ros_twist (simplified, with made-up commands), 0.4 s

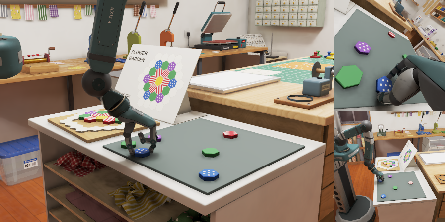R 446 -11 25, 2 8 -100, 98 -18 1, 24, tips 15 19 125, 15 72 125, 7 44 71. Base. Camera 137 -961 399, 36 90 -25, 92 -38 -1

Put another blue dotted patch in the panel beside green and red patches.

twist: {linear: {x: 0.000, y: 0.000, z: 0.032}, angular: {x: 0.00, y: 0.00, z: 0.00}}
gripper: {position: 0.009}
thumb: {thumb_x: -0.002, thumb_y: 0.000, thumb_z: 0.002}
index: {index_x: 0.000, index_y: 0.000, index_z: 0.000}
middle: {middle_x: 0.000, middle_y: 0.000, middle_z: -0.010}
cmd_vel: {linear: {x: 0.000, y: 0.000}, angular: {z: 0.000}}
